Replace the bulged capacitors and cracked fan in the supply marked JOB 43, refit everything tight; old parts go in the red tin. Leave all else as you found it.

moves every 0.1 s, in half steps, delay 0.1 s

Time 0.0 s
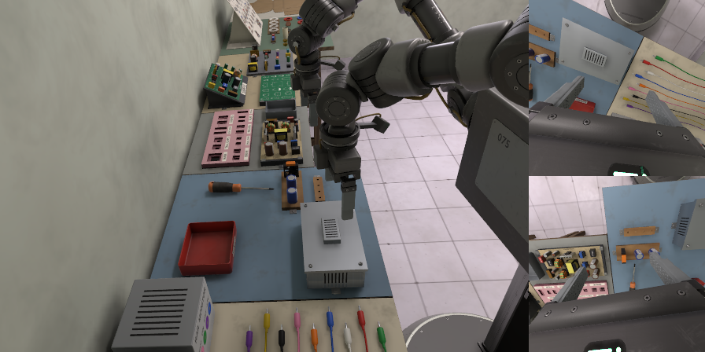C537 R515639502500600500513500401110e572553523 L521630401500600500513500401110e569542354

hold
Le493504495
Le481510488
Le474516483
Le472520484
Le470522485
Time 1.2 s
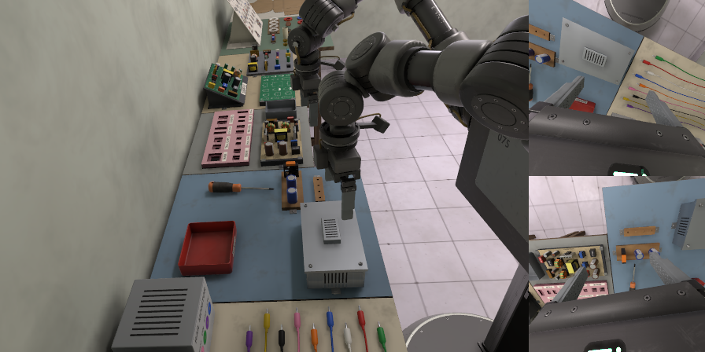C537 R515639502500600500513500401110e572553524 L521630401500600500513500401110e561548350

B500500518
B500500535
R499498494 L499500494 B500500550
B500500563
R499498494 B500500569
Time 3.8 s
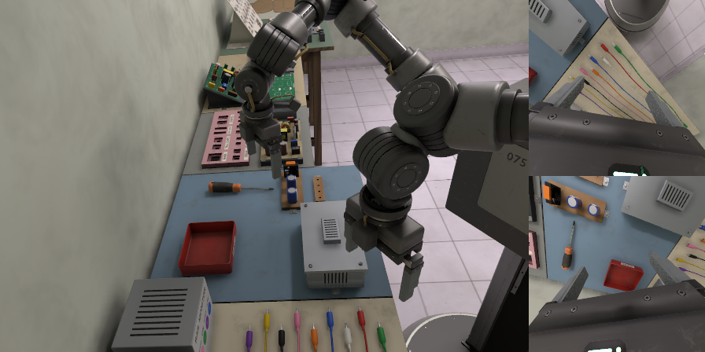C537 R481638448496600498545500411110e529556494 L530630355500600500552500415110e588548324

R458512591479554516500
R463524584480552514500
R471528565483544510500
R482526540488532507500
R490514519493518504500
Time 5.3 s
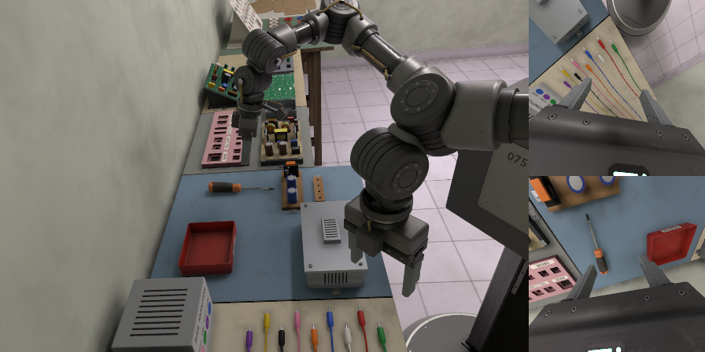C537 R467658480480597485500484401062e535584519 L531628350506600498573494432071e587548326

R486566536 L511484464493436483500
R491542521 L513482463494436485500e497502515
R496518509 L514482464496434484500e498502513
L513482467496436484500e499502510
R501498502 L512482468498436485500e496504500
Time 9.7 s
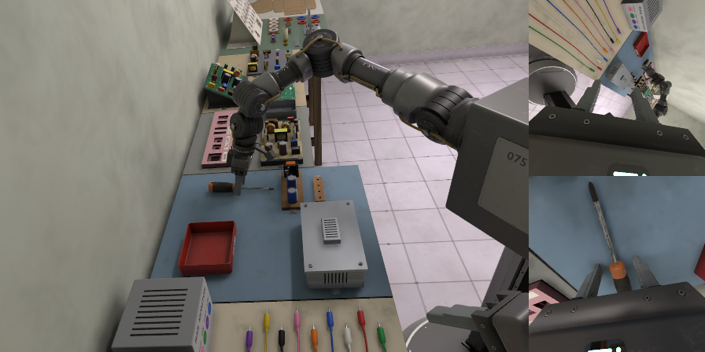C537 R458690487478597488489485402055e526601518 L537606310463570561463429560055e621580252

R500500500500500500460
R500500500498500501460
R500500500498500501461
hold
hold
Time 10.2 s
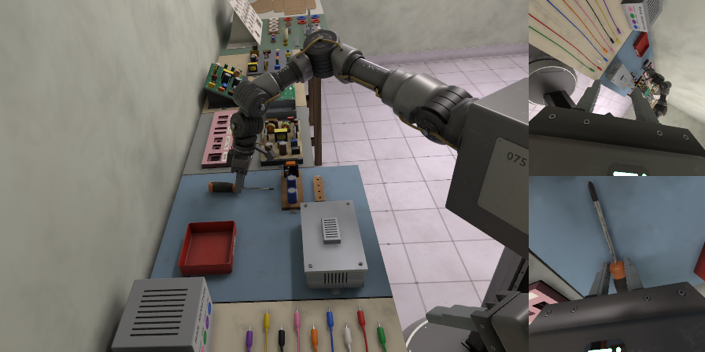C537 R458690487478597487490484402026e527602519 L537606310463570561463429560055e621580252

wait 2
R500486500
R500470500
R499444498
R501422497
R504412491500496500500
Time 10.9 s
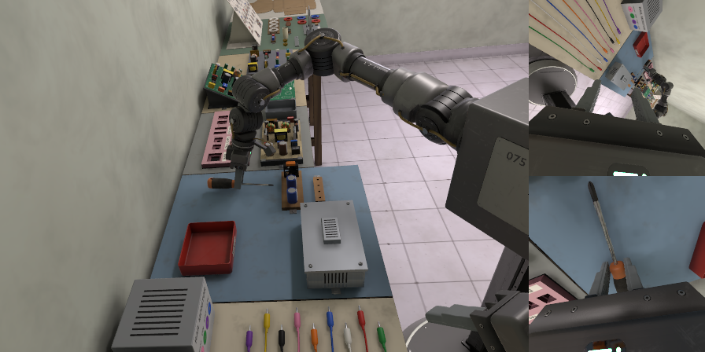C537 R458682487477597487490484402026e528598519 L537606310463570561463429560055e621580252

R510416481498492501500e515452498
R515432457495484503500
R523446431490472506500
R535466404486462508500
R543476386483456510500
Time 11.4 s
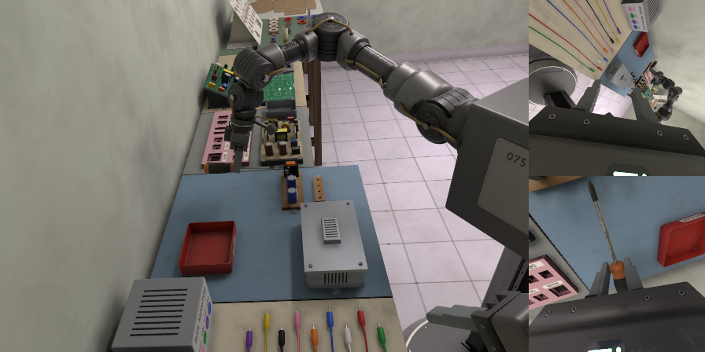C537 R462664476477595479505480402026e532591520 L537606310463570561463429560055e621580253

R546480375481452511500
R546480372481450511500
R547480374481450511500
R547478374481450511500
R548478375481450511500
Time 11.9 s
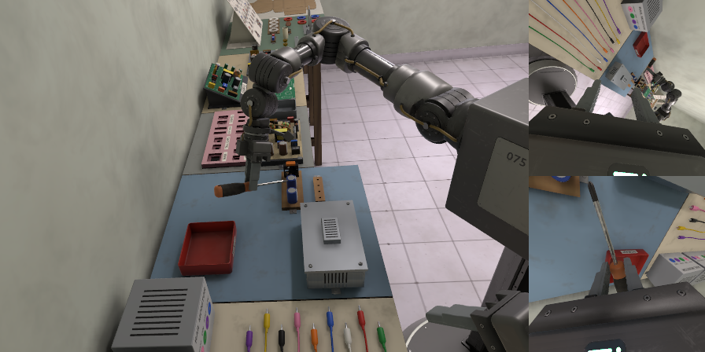C537 R474659444482588456548468418026e530592518 L537606310463570561463429560055e621580253

R548478375481450511500
R548478375480450509500
R549478377480450509500
R551478376481450511500
R550478379481452511500
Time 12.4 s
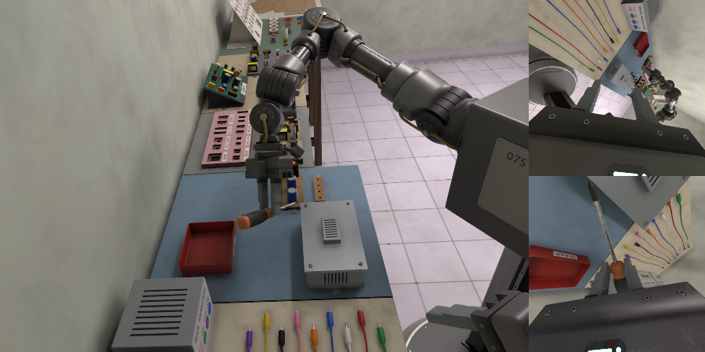C537 R487654412499578438580464453026e520581505 L537606310463570560463429560055e621580253

R551478376479450512500
R550480379481450511500
R550480382481452511500
R549478380480452509500 L500502500
R550478382480452509500 L497508506
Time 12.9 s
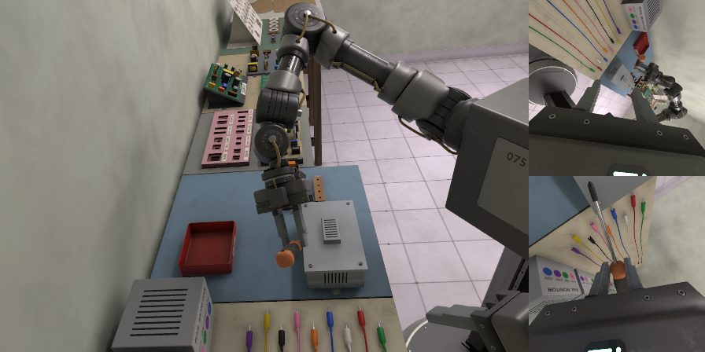C537 R501648381521569431595469498026e508574482 L537606310463570560463429560055e621580252

R551478381481450511500 L492516514
R551478381479450512500 L484530525
R549480384481452511500 L479540533
R545482394483456510500 L479544535
R538486409484464509500e476540417 L480542534
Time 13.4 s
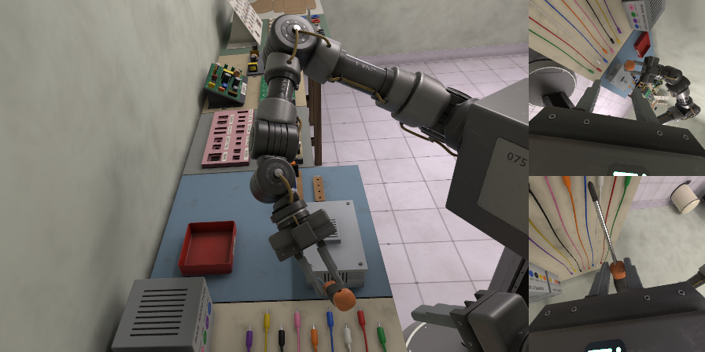C537 R514643351546561435588481544026e501573451 L533613316463570561463429560055e615585253

R528490436489474504500e471562454 L485534530
R518492462492484502500e475562477 L488522523
R508494482e485540490 L492512514
R503498494498498501500
R502498499
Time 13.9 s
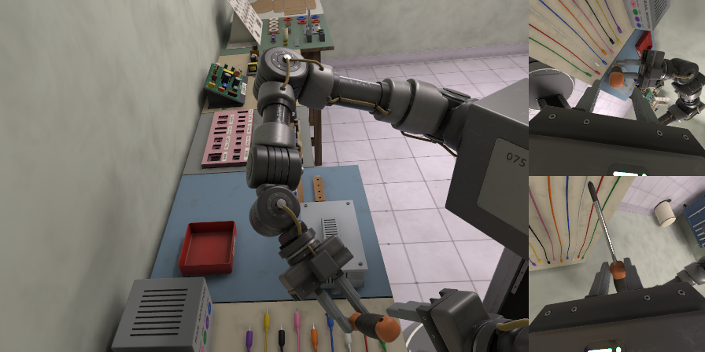C537 R519641338554558440579488560026e496585444 L530620322463570561463429560055e611588254

hold
hold
hold
B500500498
B500500491
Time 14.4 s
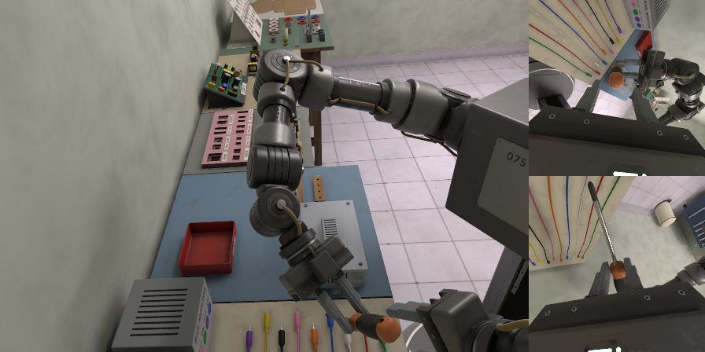C537 R520641338554558440579488560026e496585445 L530619321463570561463429560055e611588254

B500500480
B500500467
L499500505 B500500456
R499500505 B500500447
B500500439
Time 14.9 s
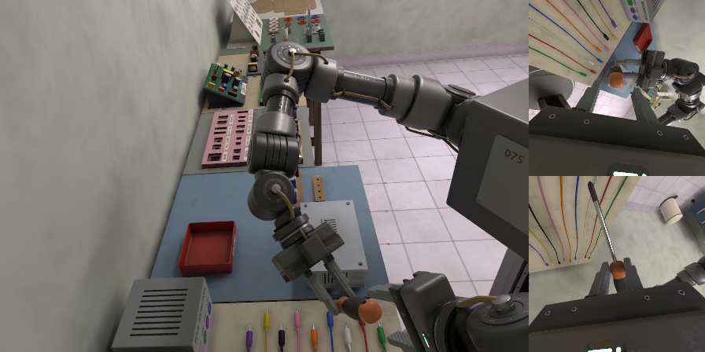C537 R514641351548559434585488551026e503585462 L522619333469570564470429563055e593588258

R499498503 L499498503 B500500433
L499498503498502501500 B500500427
B500500422
B500500420
B500500419
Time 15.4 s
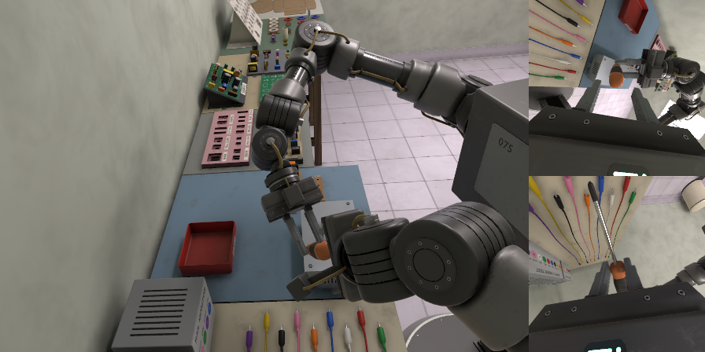C537 R505641385529558424596488527026e525585496 L509619365488571570488429570055e556588275

B500500422
B500500423
B500500428
B500500434
B500500441
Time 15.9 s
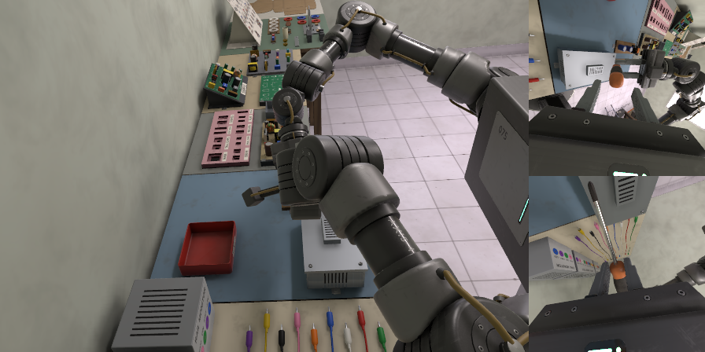C537 R506641422506558419599488499026e556585522 L504619402508571570508429570055e525588302

L501500497 B500500449
B500500460
L500500496 B500500470
R500500496 B500500481
L500500496500498500500 B500500492
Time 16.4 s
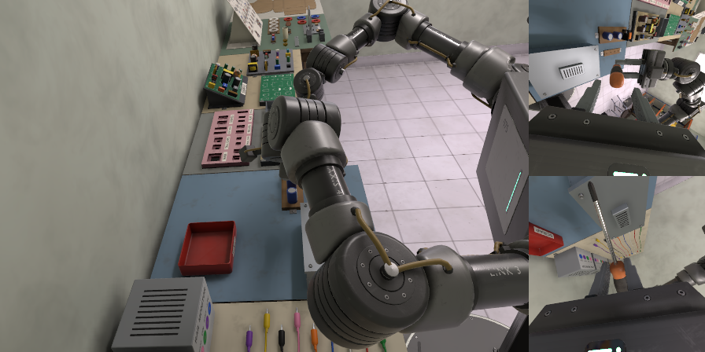C537 R512641442493558419598488483026e573585532 L506619423519571568519429568055e513588318

R500500496
hold
hold
hold
hold
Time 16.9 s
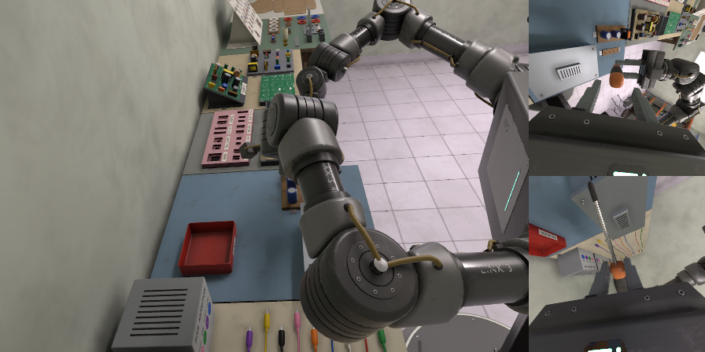C537 R512641442493559419598488483026e574585532 L507619423519571568519429568055e513588318

L502510508502500499500
L505520518503500498500
L509532527
L510536533504502500500
L510536538
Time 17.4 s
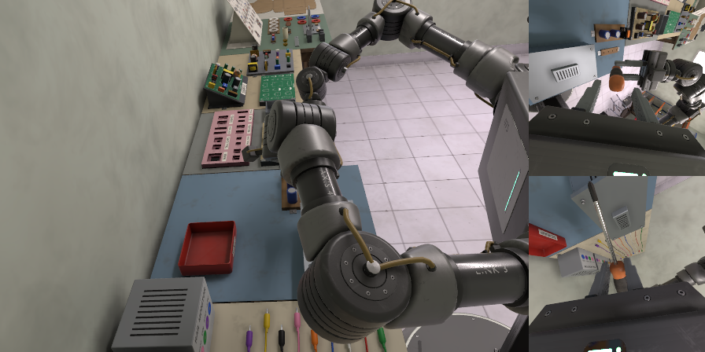C537 R512641442493559419598488483026e574585532 L508624427519569569519428567055e511592320

L510536538
L511536535
L511536535
L509530532
L507522524
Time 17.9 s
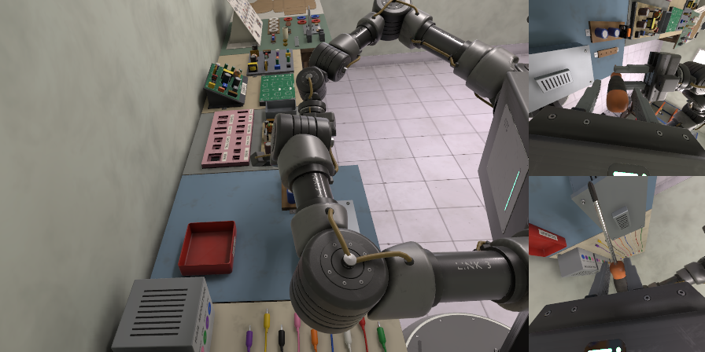C537 R512641442493559419598488483026e574585532 L510634437520569570519427566055e508598328

L504512511
L502504503
hold
hold
L500500500500500500460
L500500500500500500460
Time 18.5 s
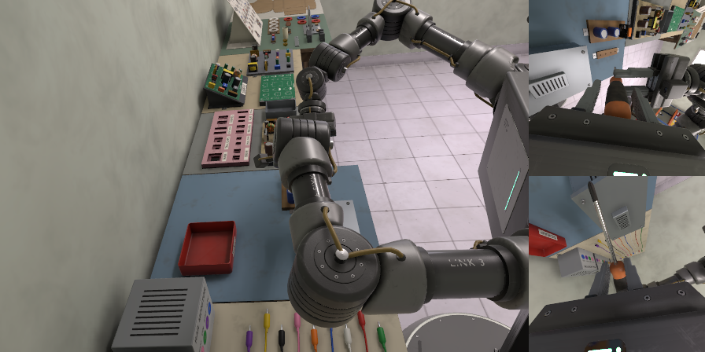C537 R512641442493558419598488483026e574585532 L511636439520569570519427566055e508599329

L500500500500500500460
L502498499500500500460
L502498499500500500465
hold
hold
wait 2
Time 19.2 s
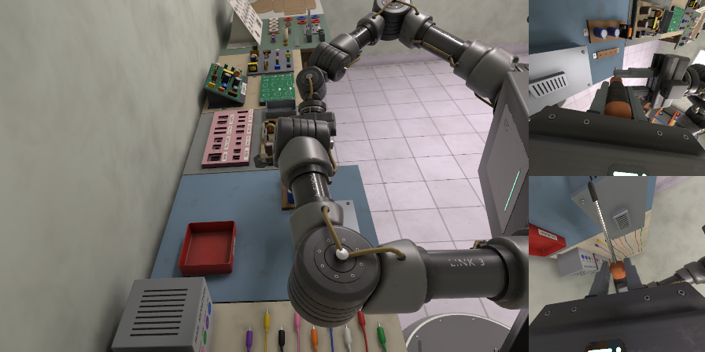C537 R512641442493558419598488483026e574585532 L511636439520569570519427566029e508599329

hold
hold
R500500500500500500530
hold
hold
L500500500
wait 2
R502492511
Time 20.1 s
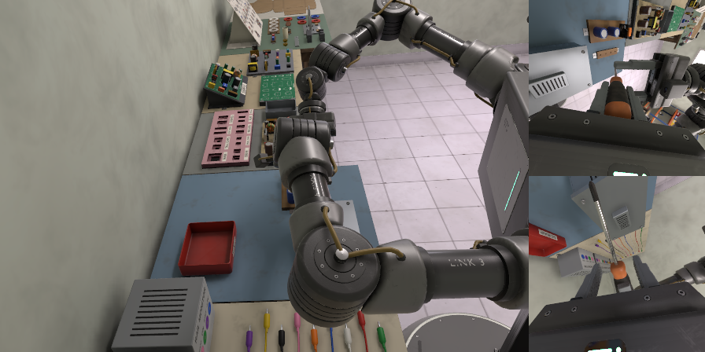C537 R512641442493558419598488483056e574585532 L511636439520569570519427566029e508599330

R502482524
R504470544
R504462560503500501500
R500470572512498500500 L501498497499506503500
R494486575521496500500 L502498492500514507500
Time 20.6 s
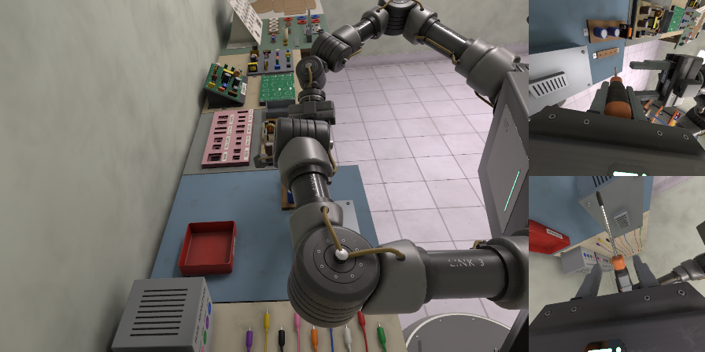C537 R513635452493560420598489483056e580580535 L511636439520569570519427566029e508599330

R491504565525494499500 L502498487501520509500
R487516554528494500500e491466473 L501500486500524512500
R484522548531494501500e479496480 L503500485500526512500
R484520544528496500500e466536492 L503498485500528512500
R492516534521496500500e461562500 L503498485498530513500
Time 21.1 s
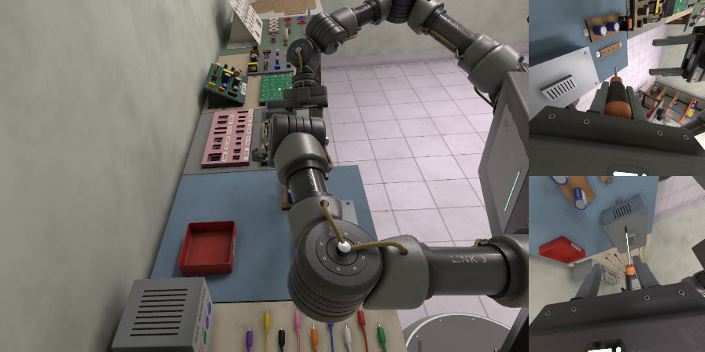C537 R509637468496577436599493485056e577577531 L512636436527571565539430560029e508595330

R499510519e473548502 L503500485499530514500
Re488520500 L503500485499530514500
L503498482499530514500
L504496486499522510500
R502500499
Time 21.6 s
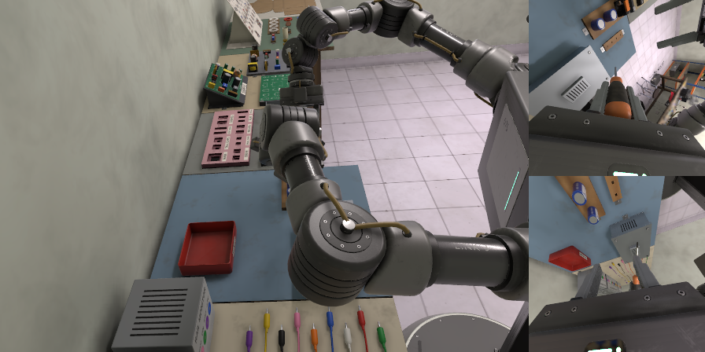C537 R509639472497581441599494486056e574583531 L512636432534576556562437547029e509589332

L500500500500502500500
L500500500
hold
R506498506502500499500 L500498496501504502500
R513498518504502500500e518484508 L500500493501512506500
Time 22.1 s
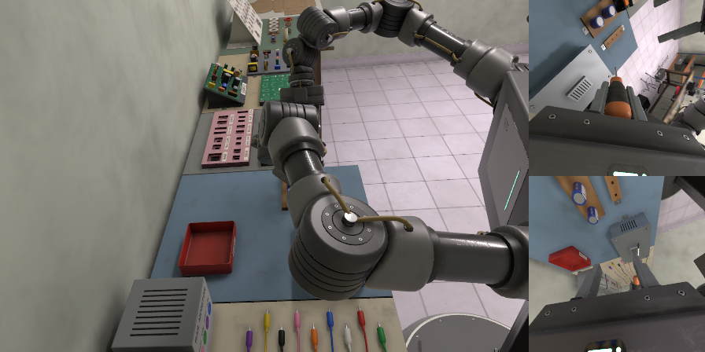C537 R509639472497581441599494486056e574582531 L512636431535576555564438546029e509589333

R527498540506506499500e540468518 L501500486500526512500
R542498561509508499500e557470532 L503500477499540519500
R554496578510508501500 L504496470499556526500
R558496584512510500500 L504498463497566532500
R557496587512510497500 L500498461497572532500
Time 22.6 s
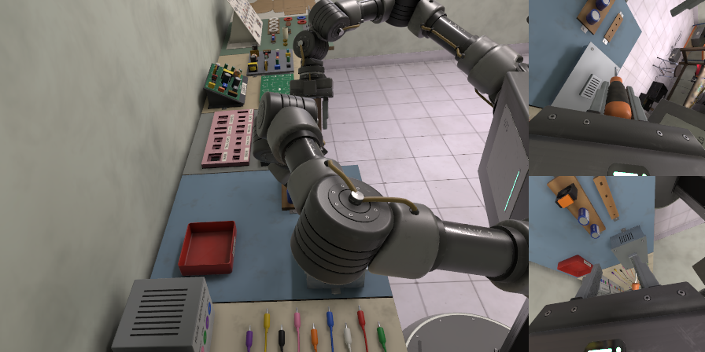C537 R518638486493585447598495480056e588576540 L513636426539582542584450520029e513579338

R558498584512510497500 L499500459498572533500
R558498584513510499500 L498500457498574533500
R558496584513510499500 L497498458498574533500e543430531
R559496586513510499500 L495498459498574533500e545432527
R559496586513510499500e565486516 L495498459498574533500
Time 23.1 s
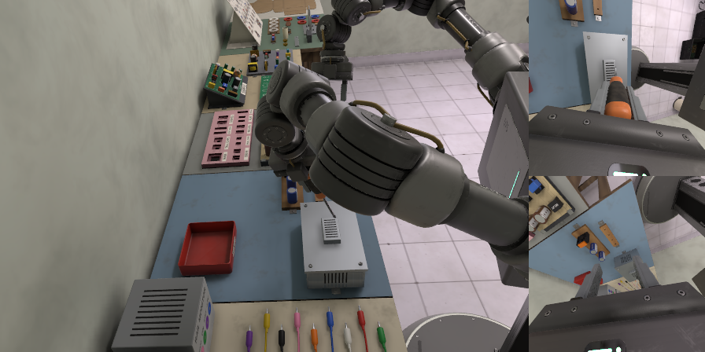C537 R532638506490590457596497471056e603574546 L512636416533593518590474466029e520564345

R556496581512510497500e561476506 L494498462498572533500
R551496577512510497500e556480505 L493498460498572533500
R542498561511508498500e543486503 L493498465499568531500
R528498541e529484497 L493496472499558526500
R513498523504502500500e513484495 L494496481499542519500
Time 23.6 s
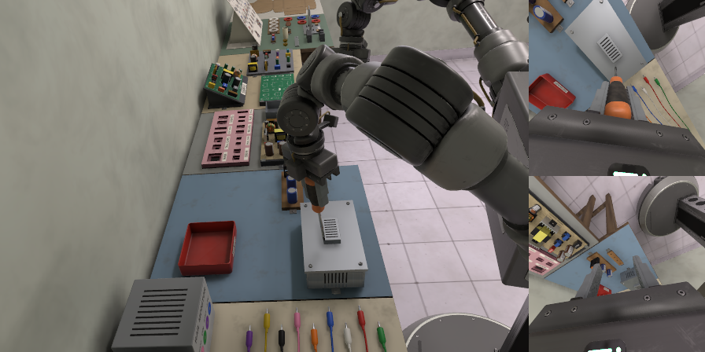C537 R546637528487594467593500462056e619570549 L510636405508600501551497414029e532549346

L497498486500528512500
L498500492499514505500
R499500498
hold
hold
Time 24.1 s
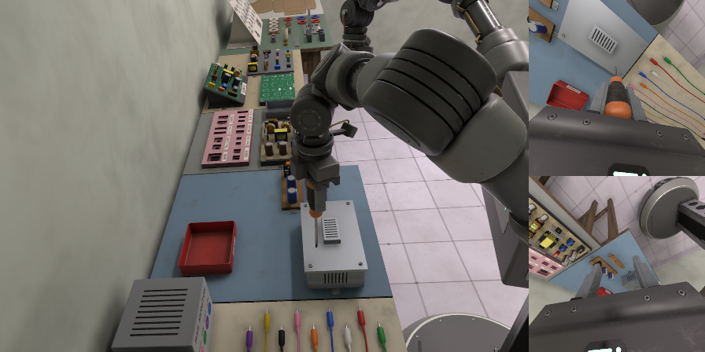C537 R547637529487594469592500462056e620569548 L510635403500600499535499406029e534547346

hold
hold
hold
hold
L497500490
L491502480503500501500
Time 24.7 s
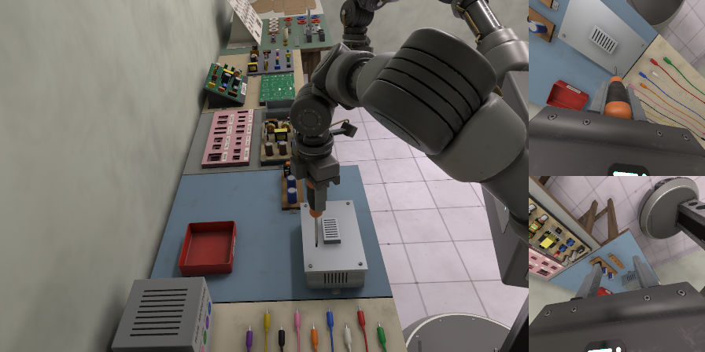C537 R547637529487594469592500462056e620569548 L510635403500600499535499406029e534547345

L483504466503502501500
L479506459500504500500
L483512466500506500500
L490516483
L497518495500504500500
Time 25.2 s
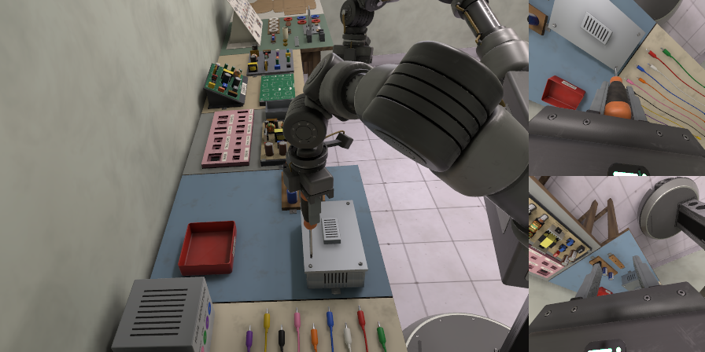C537 R547637529487594469592500462056e620569548 L506638395500600501532501405029e532549338

L499516498500504500500
L502520499500504500500
L502520499
L500514500
hold
